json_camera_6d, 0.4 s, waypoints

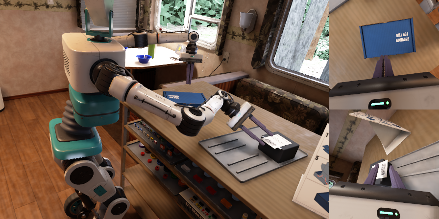R 434 124 1029, 75 66 -11, -65 75 6, 40. L 142 -164 1428, -8 97 23, -99 -4 -16, 4. Base. Camera 628, 11 -89 -45
{"right": {"position": [0.434, 0.124, 1.029], "rotation": [-0.121, -0.021, -0.992, -0.655, 0.753, 0.064], "gripper": 0.040}, "left": {"position": [0.142, -0.164, 1.428], "rotation": [0.144, 0.235, -0.961, -0.987, -0.041, -0.158], "gripper": 0.004}, "base": [0.000, 0.000, 0.000]}

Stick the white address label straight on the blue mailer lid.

{"right": {"position": [0.455, 0.132, 1.026], "rotation": [-0.114, -0.019, -0.993, -0.652, 0.756, 0.060], "gripper": 0.040}, "left": {"position": [0.142, -0.163, 1.428], "rotation": [0.144, 0.235, -0.961, -0.987, -0.041, -0.158], "gripper": 0.007}, "base": [0.000, 0.000, 0.000]}
